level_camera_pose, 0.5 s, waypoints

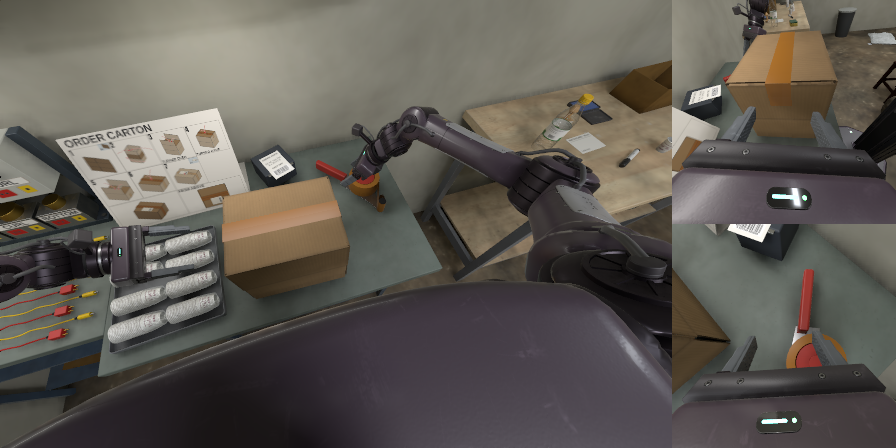R 47 606 537, -51 83 21, 39 1 92, 80. L -332 493 218, 84 41 34, 30 17 -94, 80. Base. Head -17 60. Camera 714, 0 87 50, 100 0 0
R512652384449583521539501592080 L417623305584541534530517406080 B500500500 E500500

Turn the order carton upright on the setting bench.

R523636354419558499491490599080
